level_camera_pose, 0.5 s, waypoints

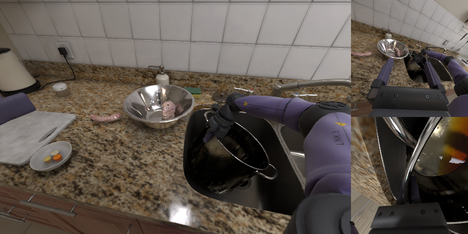R 123 411 380, -40 92 -5, 91 40 10, 6. L -175 81 119, 44 7 90, 88 -26 -41, 68. Head -34 38. Camera 1315, 0 62 78, 100 0 0
R531603345460592495591540510006 L456520280544507590588474459068 E500500

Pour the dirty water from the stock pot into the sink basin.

R541590350439578509578562489000
